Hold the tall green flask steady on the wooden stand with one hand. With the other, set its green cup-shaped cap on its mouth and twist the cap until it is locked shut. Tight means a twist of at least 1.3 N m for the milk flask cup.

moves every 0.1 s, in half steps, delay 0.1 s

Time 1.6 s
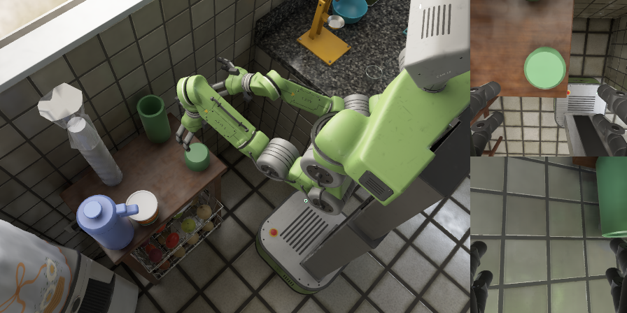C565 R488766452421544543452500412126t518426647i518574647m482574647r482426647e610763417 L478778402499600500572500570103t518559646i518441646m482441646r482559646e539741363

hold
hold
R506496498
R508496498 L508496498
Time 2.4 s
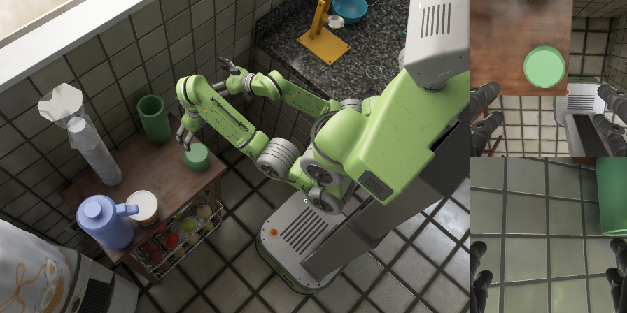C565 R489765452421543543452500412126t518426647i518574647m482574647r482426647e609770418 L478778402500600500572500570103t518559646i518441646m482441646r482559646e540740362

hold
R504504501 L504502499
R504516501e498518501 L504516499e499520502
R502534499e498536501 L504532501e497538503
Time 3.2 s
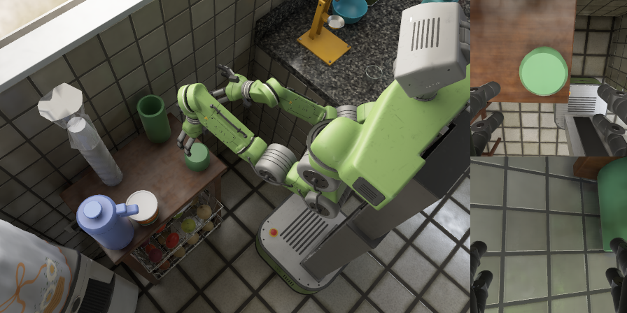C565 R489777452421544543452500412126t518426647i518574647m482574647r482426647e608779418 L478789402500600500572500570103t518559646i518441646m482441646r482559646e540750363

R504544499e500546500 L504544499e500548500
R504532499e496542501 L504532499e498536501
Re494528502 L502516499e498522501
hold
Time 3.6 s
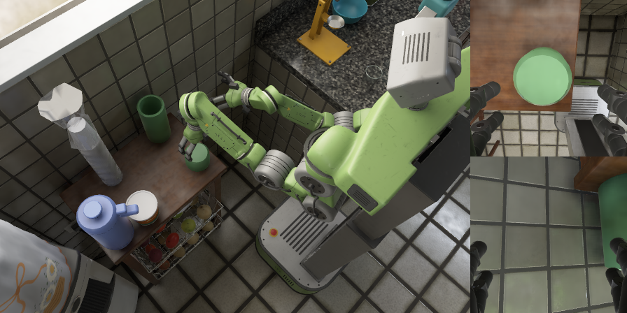C565 R489786452421544543452500412126t518426647i518574647m482574647r482426647e608791418 L478798402500600500572500570103t518559646i518441646m482441646r482559646e540761362

R502496499
hold
hold
L496522499t500497500i500502500m500502500r500498500
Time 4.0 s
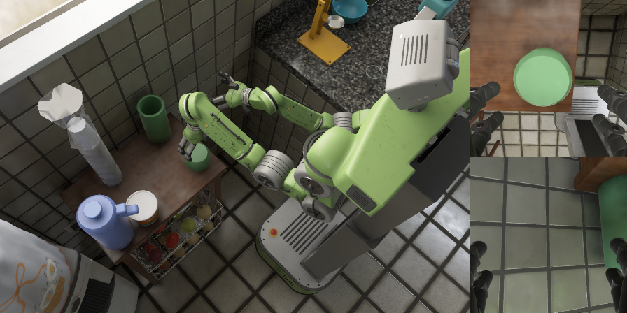C565 R489786452421544543452500412126t518426647i518574647m482574647r482426647e608790418 L478798402500600500572500570103t518559646i518441646m482441646r482559646e539761363

L487548499t500494500i500506500m500506500r500494500
L487574499
L489584499i500506500m500506500r500494500
L496580499i500506500m500506500r500494500
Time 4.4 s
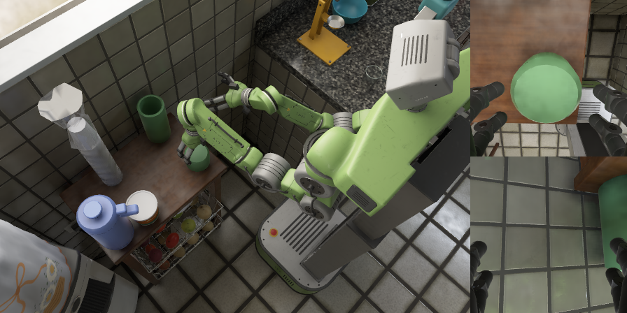C565 R489786452421544543452500412126t518426647i518574647m482574647r482426647e608791418 L476811402501600500572500570092t518554646i518446646m482446646r482554646e538770363

L499562498t500499500i500506500m500506500r500494500
L504536499t500498500i500506500m500506500r500494500
Lt500497500i500501500m500501500r500499500
Lt500496500
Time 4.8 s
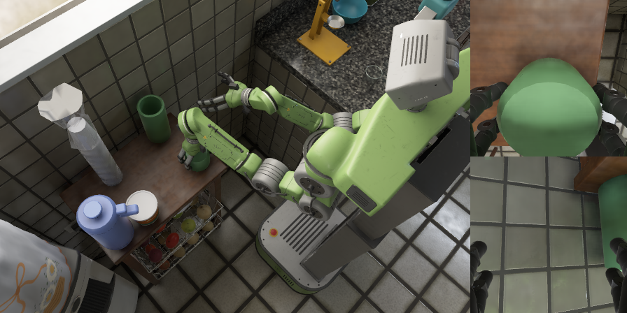C565 R489785452421544543452500412126t518426647i518574647m482574647r482426647e608790418 L475819402500600500572500570086t518552646i518450646m482450646r482551646e539775362

Lt500495501
Lt500489501i500520500m500520500r500481500
Lt500477498i500538494m500538494r500463495
Lt500466495i500552487m500552487r500450488
Lt500467494i500550487m500550487
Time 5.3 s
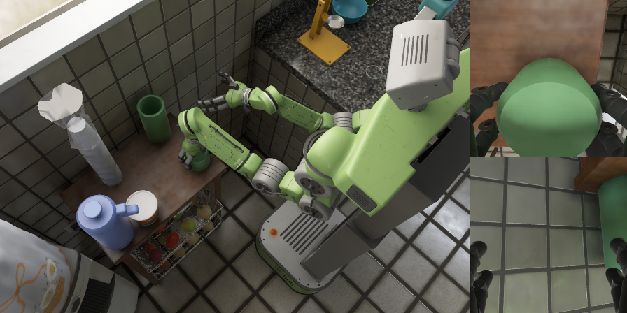C565 R489786452421544543452500412126t518426647i518574647m482574647r482426647e608791418 L475820402500600500572500570081t519549647i518452646m482453646r482549646e539775362

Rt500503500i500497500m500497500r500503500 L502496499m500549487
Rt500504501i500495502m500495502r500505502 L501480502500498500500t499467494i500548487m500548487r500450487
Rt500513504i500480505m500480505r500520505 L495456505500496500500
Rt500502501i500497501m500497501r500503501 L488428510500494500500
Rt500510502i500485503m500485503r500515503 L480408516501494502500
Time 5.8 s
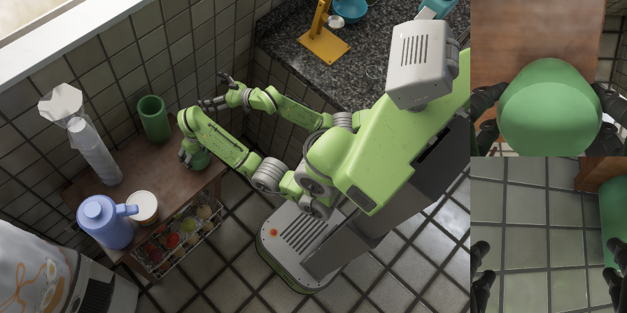C565 R489786452421544543452500412114t518434649i518563650m482563650r482437650e608791418 L474814403500600500571500571081t519549646i518452646m482452646r482549646e537770363

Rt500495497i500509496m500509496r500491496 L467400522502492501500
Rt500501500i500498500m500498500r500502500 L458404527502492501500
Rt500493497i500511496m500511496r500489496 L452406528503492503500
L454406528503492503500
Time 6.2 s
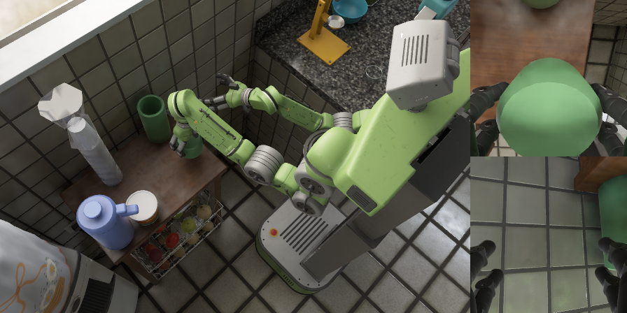C565 R489786452421544543452500412114t518434648i518564649m482564649r482436649e608791418 L467795407499600501567500574081t519549646i518452646m482452646r482549646e528755369

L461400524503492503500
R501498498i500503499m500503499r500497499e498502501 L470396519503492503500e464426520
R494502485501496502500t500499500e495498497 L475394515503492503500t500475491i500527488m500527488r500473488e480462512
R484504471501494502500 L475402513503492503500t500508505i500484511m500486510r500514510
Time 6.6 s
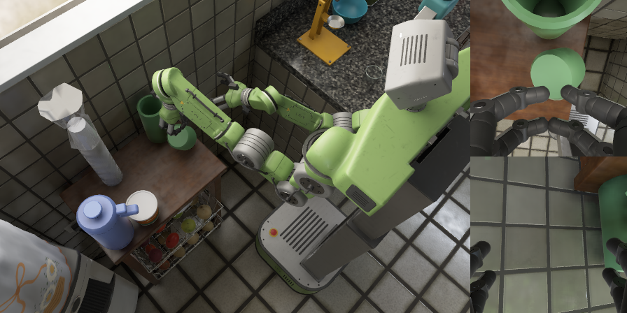C565 R489786452421544543452500412124t518430646i518570647m482570647r482430647e608791418 L459778412498600503563499578006t518518641i518496635m482494637r482506637e522742372

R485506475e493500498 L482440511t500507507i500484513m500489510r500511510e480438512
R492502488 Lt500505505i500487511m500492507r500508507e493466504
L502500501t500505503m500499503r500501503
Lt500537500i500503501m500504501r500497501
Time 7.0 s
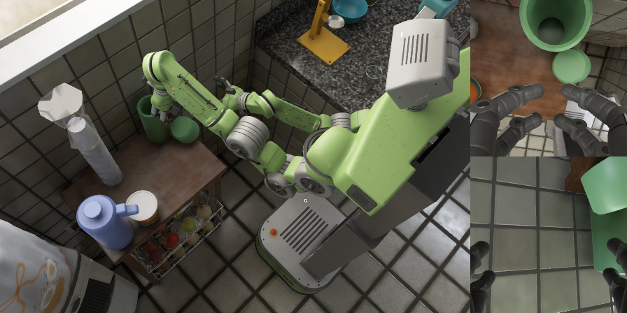C565 R485787448420543541454500411125t518429646i518570646m482570646r482430646e607790417 L455765414497600504560499580018t518520647i518486646m482485646r482515646e518732374

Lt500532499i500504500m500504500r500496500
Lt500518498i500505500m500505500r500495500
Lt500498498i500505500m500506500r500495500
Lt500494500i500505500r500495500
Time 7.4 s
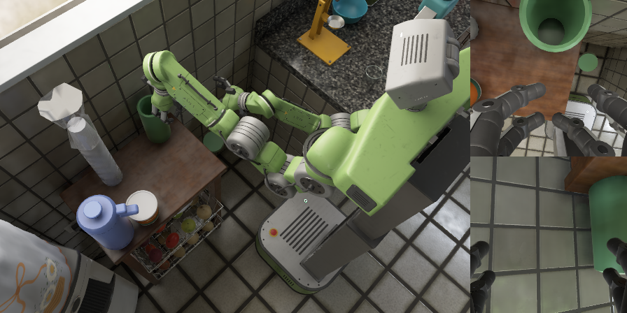C565 R486787448420543541454500411125t518429646i518570646m482570646r482430646e607791417 L455765414496600504560499580042t518548647i518490647m482489647r482511647e518732374

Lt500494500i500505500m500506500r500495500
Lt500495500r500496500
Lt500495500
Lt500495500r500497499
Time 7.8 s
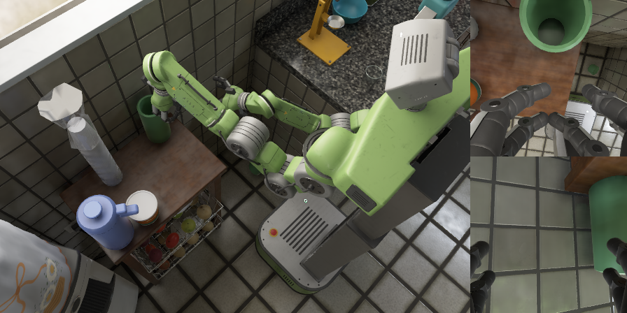C565 R486787448420543541454500411125t518429646i518570646m482570646r482430646e607791417 L455765414496600504560499580030t518541646i518495647m482494648r482507648e518732374

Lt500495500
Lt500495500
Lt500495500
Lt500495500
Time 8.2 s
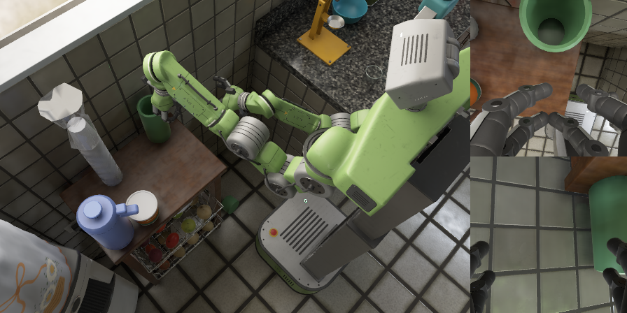C565 R486787448420543541454500411125t518429646i518570646m482570646r482430646e607791417 L455765414496600504560499580023t518535647i518496647m482494648r482507647e518732374

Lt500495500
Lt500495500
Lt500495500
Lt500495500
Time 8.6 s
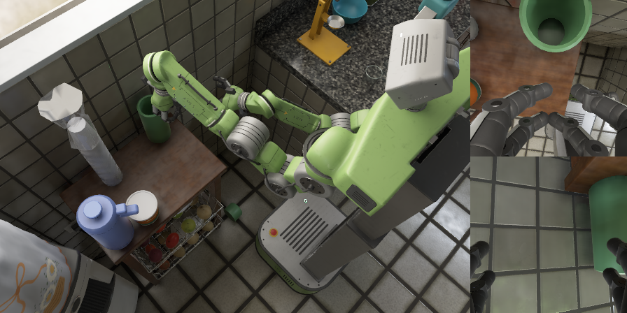C565 R486787448420543541454500411125t518429646i518570646m482570646r482430646e607791417 L455765414496600504560499580017t518529647i518496647m482494648r482507647e518732374

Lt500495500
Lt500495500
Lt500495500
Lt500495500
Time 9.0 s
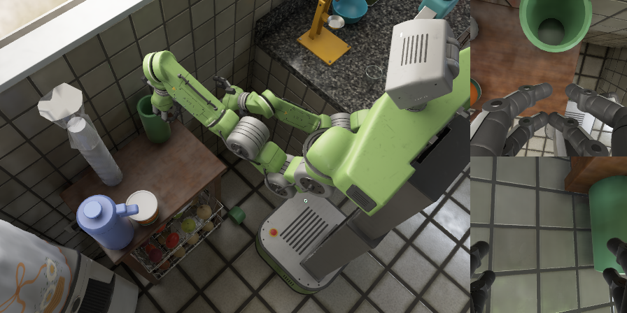C565 R486787448420543541454500411125t518429646i518570646m482570646r482430646e607791417 L455765414496600504560499580011t518523647i518496647m482494648r482507647e518732374

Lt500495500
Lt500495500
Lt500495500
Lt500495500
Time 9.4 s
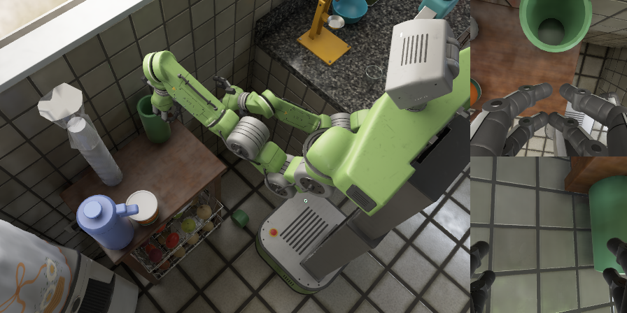C565 R486787448420543541454500411125t518429646i518570646m482570646r482430646e607791417 L455765414496600504560499580005t518517647i518496647m482494648r482507647e518732374

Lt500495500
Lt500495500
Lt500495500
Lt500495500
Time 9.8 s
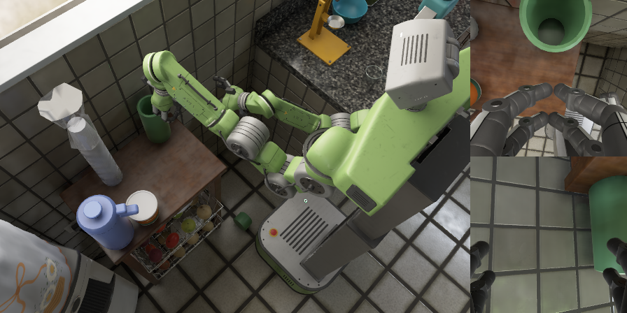C565 R486787448420543541454500411125t518429646i518570646m482570646r482430646e607791417 L455765414496600504560499580000t518512647i518496647m482494648r482507647e518732374

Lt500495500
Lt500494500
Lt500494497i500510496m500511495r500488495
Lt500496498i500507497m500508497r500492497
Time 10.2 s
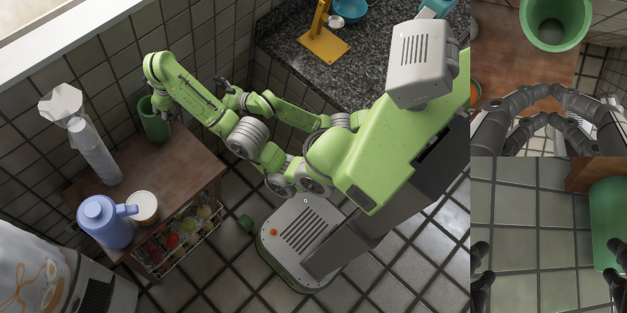C565 R486787448420543541454500411125t518429646i518570646m482570646r482430646e607791417 L455765414496600504560499580000t518507648i518494647m482494648r482507647e518732374

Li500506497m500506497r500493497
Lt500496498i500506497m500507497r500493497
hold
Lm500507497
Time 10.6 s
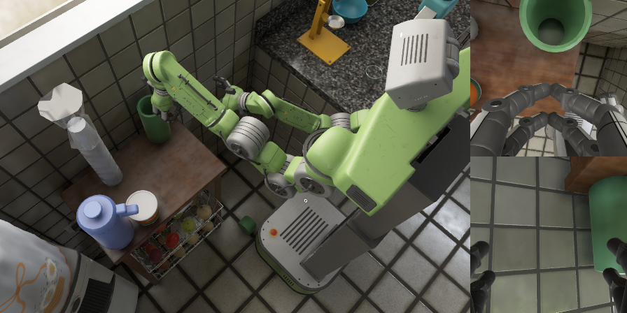C565 R486787448420543541454500411125t518429646i518570646m482570646r482430646e607791417 L455765414496600504560499580000t518507647i518495647m482494647r482506647e518732374

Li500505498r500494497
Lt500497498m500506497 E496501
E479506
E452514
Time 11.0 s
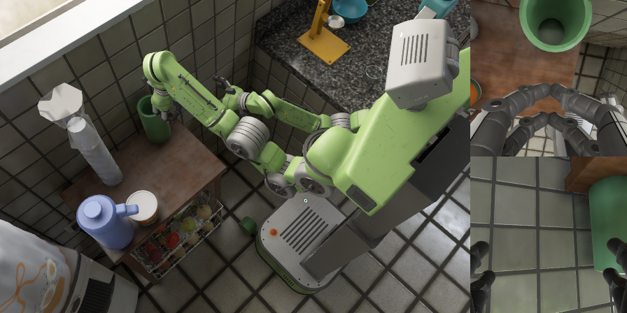C565 R486787448420543541454500411125t518429646i518570646m482570646r482430646e607791417 L455765414496600504560499580000t518508647i518495647m482494647r482506647e518732374

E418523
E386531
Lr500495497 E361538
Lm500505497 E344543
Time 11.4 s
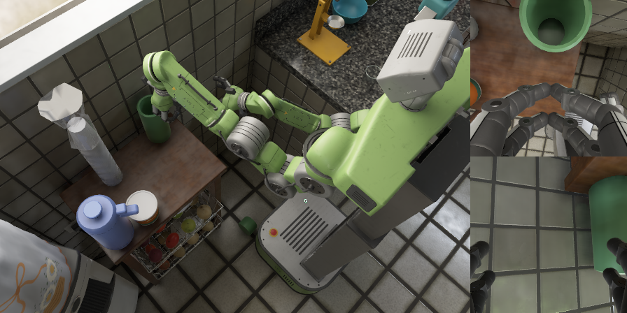C565 R486787448420543541454500411125t518429646i518570646m482570646r482430646e607791417 L455765414496600504560499580000t518508646i518495647m482494647r482506647e518732374

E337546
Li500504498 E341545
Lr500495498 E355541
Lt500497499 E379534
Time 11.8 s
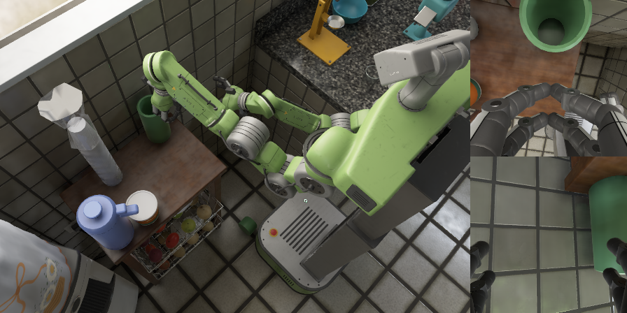C565 R486787448420543541454500411125t518429646i518570646m482570646r482430646e607791417 L455765414496600504560499580000t518508646i518495647m482494646r482506646e518732374

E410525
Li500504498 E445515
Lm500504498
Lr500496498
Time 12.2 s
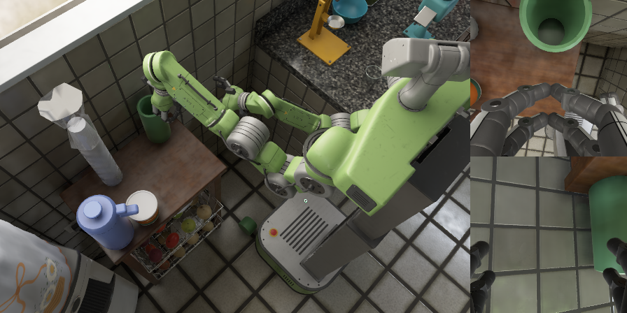C565 R486787448420543541454500411125t518429646i518570646m482570646r482430646e607791417 L455765414496600504560499580000t518508647i518495647m482494646r482506646e518732374

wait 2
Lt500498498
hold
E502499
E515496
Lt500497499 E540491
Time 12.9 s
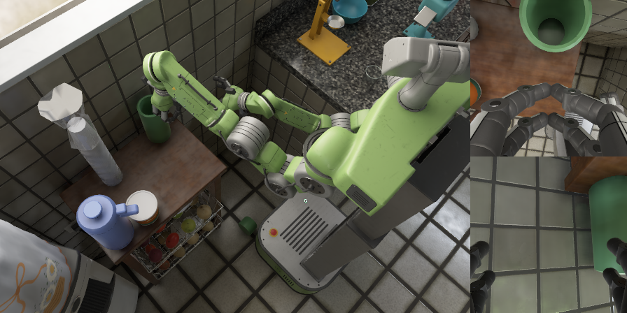C565 R486787448420543541454500411125t518429646i518570646m482570646r482430646e607791417 L455765414496600504560499580000t518509646i518496646m482494646r482506646e518732374

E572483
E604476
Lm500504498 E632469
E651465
